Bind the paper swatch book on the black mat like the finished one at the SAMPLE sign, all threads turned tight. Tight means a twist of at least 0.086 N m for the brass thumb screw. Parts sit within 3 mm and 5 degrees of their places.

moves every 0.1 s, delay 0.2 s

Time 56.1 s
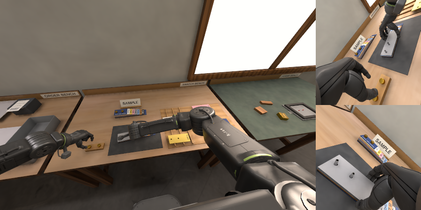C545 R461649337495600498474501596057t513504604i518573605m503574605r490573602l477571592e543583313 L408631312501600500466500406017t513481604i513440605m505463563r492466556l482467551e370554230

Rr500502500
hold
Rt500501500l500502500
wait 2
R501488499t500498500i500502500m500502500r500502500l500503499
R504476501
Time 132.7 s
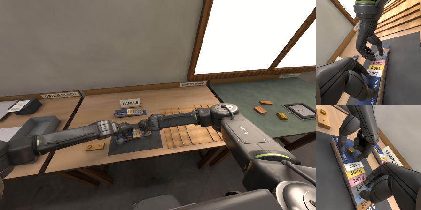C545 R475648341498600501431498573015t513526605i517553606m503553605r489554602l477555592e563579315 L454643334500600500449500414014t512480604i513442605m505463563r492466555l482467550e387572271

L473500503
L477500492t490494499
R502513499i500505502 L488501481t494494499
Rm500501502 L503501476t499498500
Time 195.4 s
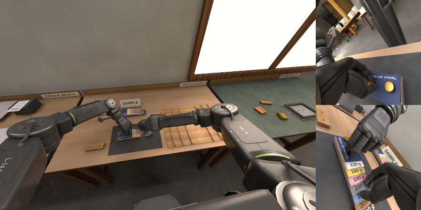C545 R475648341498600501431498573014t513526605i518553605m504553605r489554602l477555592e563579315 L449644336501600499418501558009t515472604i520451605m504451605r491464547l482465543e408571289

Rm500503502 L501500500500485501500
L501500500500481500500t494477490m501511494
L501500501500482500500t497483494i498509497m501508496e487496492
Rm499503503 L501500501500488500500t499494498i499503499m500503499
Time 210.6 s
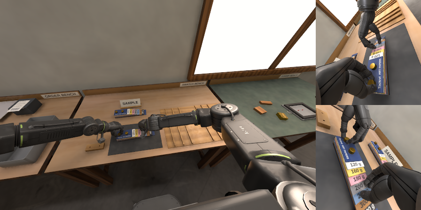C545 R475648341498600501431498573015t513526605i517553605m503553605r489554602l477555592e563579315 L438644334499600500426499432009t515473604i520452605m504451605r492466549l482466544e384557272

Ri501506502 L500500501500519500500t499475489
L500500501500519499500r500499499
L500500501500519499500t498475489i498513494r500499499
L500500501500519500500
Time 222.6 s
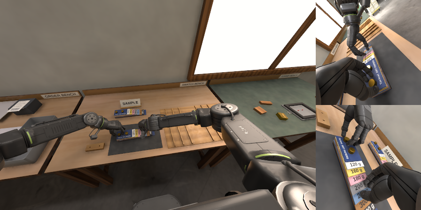C545 R475648341498600501431498573015t513526605i518553606m504553605r489554602l477555592e563579315 L438644334500600500407500463025t515480604i521442605m504443605r492465550l482466545e385567270

Rm499502502 L500490500499492500500r500500502e497486500
L503485501499486501500l501500501e496479500
L507486502499481501500r500500502l501500501e499477504
L513491502499479501500l500500501e503478508
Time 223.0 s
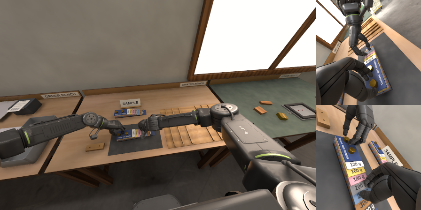C545 R475648341498600501431498573015t513526605i518553605m503553605r489554602l477555592e563579315 L438641334500600500410500456025t513480604i520442605m505442605r492466553l482467548e384563270

L518496503500479500500r500500502l500500501
R503512499 L520499502500479500500l500500501e510482515
Ri501507502e498506499 L521500502500479499500e509493512
L520502502500479499500
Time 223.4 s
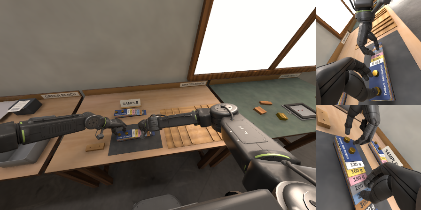C545 R475648341498600501431498573015t513526605i517553605m503553605r489554602l477555592e562579315 L442639335499600499422499437025t513479604i520442605m505442605r492466555l482467549e385557272

R503512498 L517505502500479499500
Rm500503503 L512509503500480500500
Ri501507503 L507512503500482500500
L503512502501486500500
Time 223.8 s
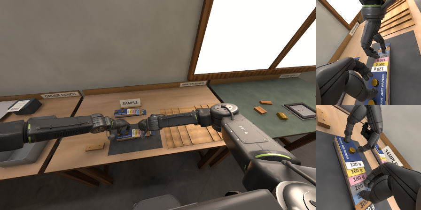C545 R475648341498600501431498573015t513526605i518553605m503553605r489554602l477555592e563579315 L449640335500600499442499419025t513479604i520442605m505442605r492466556l482467550e387559274

L501509501
hold
Ri501508502m500502502 L500502500500499500500
hold
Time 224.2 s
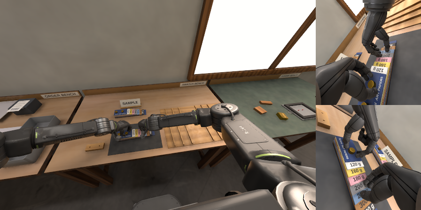C545 R475647341498600501431498573015t513526605i518552606m503553606r489554602l477555592e563579315 L450643336500600500452500412025t513479604i520442605m505442605r492466556l482467550e387565274

Ri500509501m500502501
Ri500510501 L500500501
hold
Ri500508501 L499500500
L499500500
Lt500497500i500505500m500504500
Lt500496500
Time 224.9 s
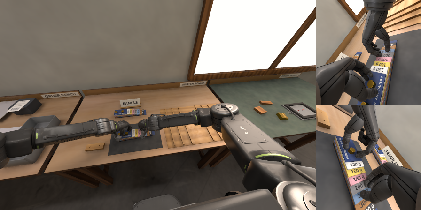C545 R475648341498600501431498573015t513526605i518553605m503553605r489554602l477555592e563579315 L449643336500600499452499412025t513479604i520442605m505442605r492466556l482467550e387565273

Li500505500m500504500
Lt500497500i500506500m500504500
Lt500497500i500505500m500504500
Lt500497500i500506500m500504500
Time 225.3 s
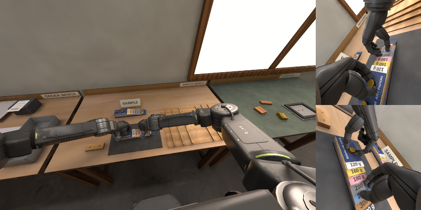C545 R475648341498600501431498573015t513526605i518553605m503553605r489554602l477555592e563579315 L449643336500600499452499412017t513476604i520447605m505446605r492466556l482467550e387565273

Lt500501500m500502500
Lt500493498i499505498m500503498r500500499
Ri500507502 Lt501482494i498508496m499507496r500500497l500499498
Lt503474489i497512494m499511494l501500498
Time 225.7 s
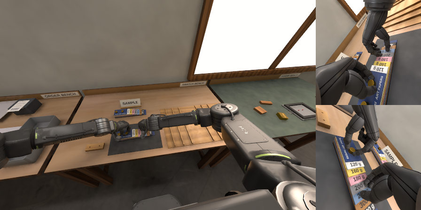C545 R475648341498600501431498573015t513526605i518553605m503553605r489554602l477555592e563579315 L449643336500600499452499412012t513475604i521452606m505449605r492466555l482467550e387565273

hold
Rm500501502 Lt502476490i497512495m500511495r500500498l501500498
Ri500507503 Lr500500498
Lr500500498l500500498
Lr500500498l500500498
hold
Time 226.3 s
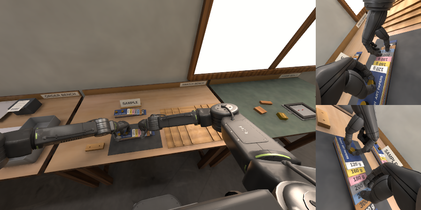C545 R475647341498600501431498573014t513526605i518552606m503553605r489554602l477555592e563579315 L449644336500600499452499412009t513472604i520452605m505449604r492466552l483467546e387565273

Ri501510502 Lm499512495r500500498l500499498
hold
L500500501500501500500
R502513499i501511501 L500500501500505500500r500499498l500499499
L500500500500511500500
Rm500501500 L500500500500516500500
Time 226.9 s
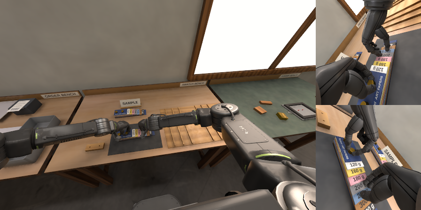C545 R475647342498600501431498573015t513526605i518552607m503553606r489554602l477555592e563579315 L449644336500600499452499412009t513473604i520452605m505450605r492466549l482466544e387565274

R503512498i500509501 L500500500500518500500e507477512
Rm500501501 L500500500500519500500e508477512
Ri500509501 L500500500500518500500t500477490r499499499e508481511
L500500500500518500500e506491507
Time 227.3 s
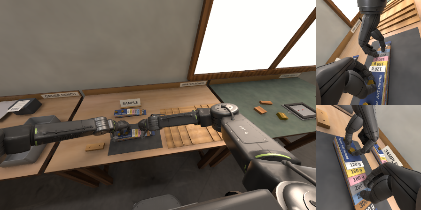C545 R475648341498600501431498573015t513526605i518553605m503553605r489554602l477555592e563579315 L449644336500600500437500422009t515472604i520452605m505450604r492465547l482465543e389558277

L500500501500518500500t497477490i497513495m500510495e502504502
R502512498 L500500501500519500500
L500500500500519500500
Ri500508502 L500500500500519500500t495477490i498515494
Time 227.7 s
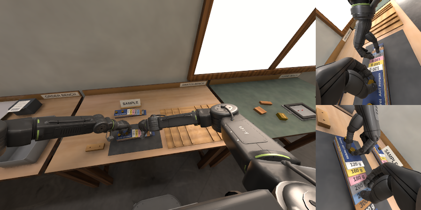C545 R475649341498600501431498573015t513526605i518553605m503553605r489554602l477555592e563580315 L449644336500600500424500435009t517472604i520451605m504451604r491464547l482465543e390557278

L501500500500519500500
Ri500508502 L501500500500519500500t493478490
L501500500500519499500
Ri500508503 L501500500500519500500
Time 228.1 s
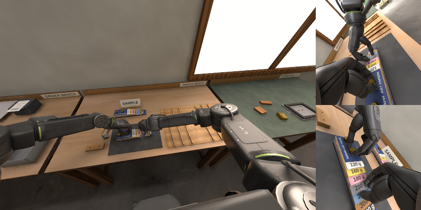C545 R475648341498600501431498573015t513526605i518553604m503553605r489554602l477555592e563579315 L449644336500600500411500454008t518472604i520450606m504451604r491464547l482465543e389563276

L501500500500519500500t492478490
Rm500501503 L501500500500516500500
R503512498 L501500500500512500500t491478490m501508496
Rm500502502 L501500500500509500500
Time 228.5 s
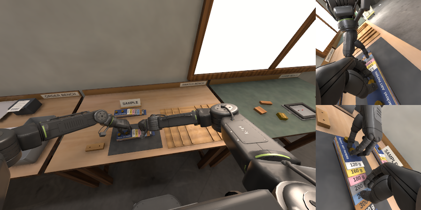C545 R475648341498600501431498573014t513526605i518552605m503552605r489554602l477555592e563579315 L449644336500600500403500477008t518472604i520451606m504452604r491464547l482465543e391568277

L501500500500507500500t490478490
L501500500500507500500
Ri501509502 L501500500500506500500t489478490i497514494
Ri501510502 L501500500500506501500
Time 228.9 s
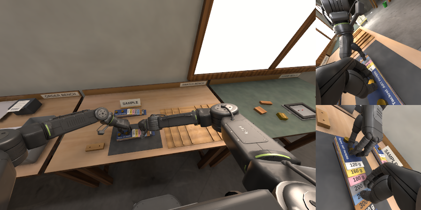C545 R475648341498600501431498573014t513526605i517552605m503552605r489554602l477555592e563579315 L449644336500600500401500487008t517472604i520451606m504451604r491464547l482465543e392570278

Rm500503502 L501500500499506501500e505498505
L500500500500499500500
hold
hold
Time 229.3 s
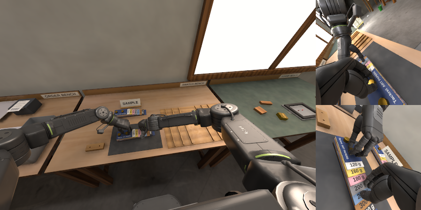C545 R475648341498600501431498573014t513526605i518552605m503552605r489554602l477555592e563579315 L449644336500600500400500493008t517472604i520451606m504451604r491464547l482465543e393569279

hold
hold
L501500501499493500500
L501500500500486500500
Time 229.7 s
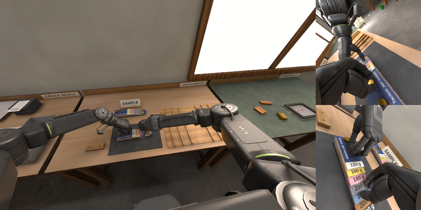C545 R475648341498600501431498573014t513526605i518553605m503553605r489554602l477555592e563579315 L449644336501600501401501490009t516472604i520451606m504451605r491464547l482465543e392569278

L501500500500481500500
Ri500510502 L501500501500482500500t496483494i498510496m500507497
Lt498494498i499503499m500503499
Rm500503501 Lt502500500i500499500m500501500
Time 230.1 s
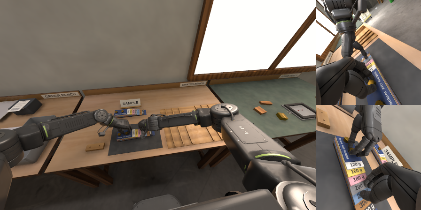C545 R475648342498600501431498573015t513526605i518553605m503553605r489554602l477555592e563579315 L449644336500600501404501472009t514473604i520452605m505450605r491464547l482465543e390568276

L500500501500498500500t502501500i500498500m500499500
L500500501t501501500i500498500m500498500
Lt500501500i500497500m500497500
Lt499505500i500493500m500494500r500501501l500500501
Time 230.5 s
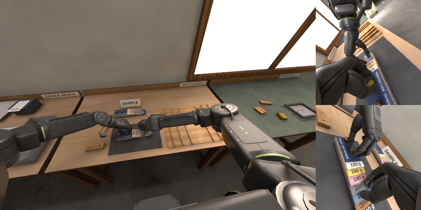C545 R475648341498600501431498573015t513526605i517553605m503553605r489554602l477555592e562579315 L449644336500600501406501467014t516475604i520449605m505449605r491464547l482465543e389567276

Ri501509502 Lt498506500i500493500m500494500r500502503l501502502
Lt497504500r500501505l500502504
Rm500502502 Lt498501500l500501503
R502511499 L500499500t498501500i500498500m501497500r500500502l500500502
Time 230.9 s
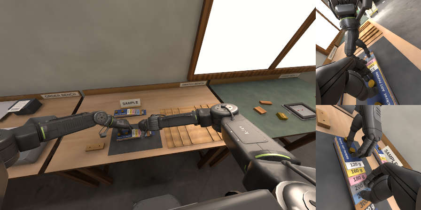C545 R475648341498600501431498573015t513526605i518553605m503553605r489554602l477555592e562579315 L449644336500600501406501467024t515480605i520443605m505444605r491466549l482466544e389567276

R502505498 L500492500i500497500m501497500r500499503l501500501
R503496498m500501501 L499483500t499502500l501500501
R503487499 L496475500t500507500i500493500m500493500l500500501
R503478500t500498500i500508500m500502500r500502500l500502500 L491470498t500512500i500489500m500488500r500500502l500500501
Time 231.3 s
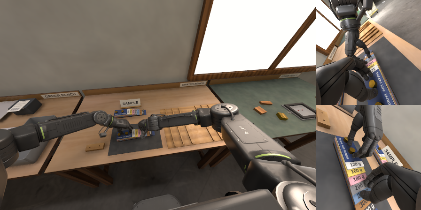C545 R475647341499600500431499573017t513526605i518556606m504554606r489554602l477555592e563579314 L449641336500600500406501467029t513481604i520440606m506440605r491465553l482467547e389565275

R505470499t500492500i500507498m500507499r500507500l500508500 L484466496t500514500i500486500m500485500l500500501
R510467499t500487500i499506498m500512499r500511500l500511500 L477465494t500511500l500500501
R515465500t500483500i499509499m500515499r500516500l499516500e516477503 L477470495r500501501l500500501
R518465501t500483500i500511500m500514500r501513500l501513500e518476502 L482479496l501500501
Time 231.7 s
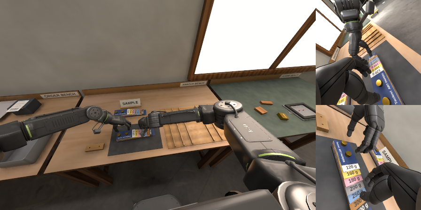C545 R476640340500600500431500573027t513522605i518564606m504558606r489557602l477559592e565576314 L446632334500600501406501466053t513493605i520428606m506428605r491465555l482467548e386561271

R516470502i500508500m500511500r500512500 L490488498
R513478501m500506500 Ll501500501
R508487500l500503499
hold
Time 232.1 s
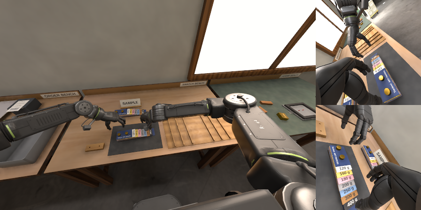C545 R482628341500600500431500573059t513504605i518575606m503575606r489575603l477575592e572567315 L440625334501600501406501467060t513497605i520425606m506424605r491466556l482467550e382558267

hold
hold
hold
hold
hold
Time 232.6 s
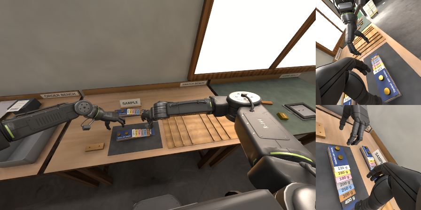C545 R483627341500600500431500573061t513503605i518575605m503576605r489576603l477577591e573566315 L440625334501600500406501467060t513497605i520425606m506424605r491466556l482467550e382558267

L501499498
R500500499
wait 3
R501500499
hold
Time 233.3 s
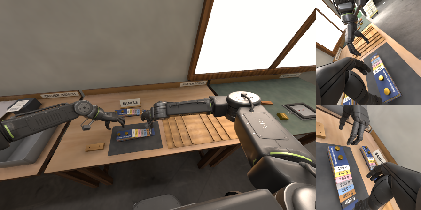C545 R483627341500600500431500573061t513503605i518575605m503576605r489576603l477577591e573566315 L440625333501600500406501467060t513497605i520425606m506424605r491466556l482467550e382558267

hold
hold
hold
hold
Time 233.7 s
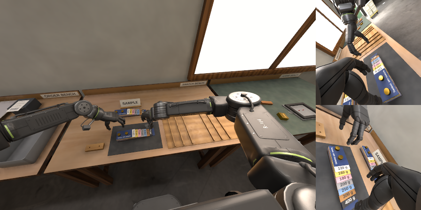C545 R483627341500600500431500573061t513503605i518575605m503576605r489576603l477577591e573566315 L440625333501600500406501467060t513497605i520425606m506424605r491466556l482467550e382558267

done
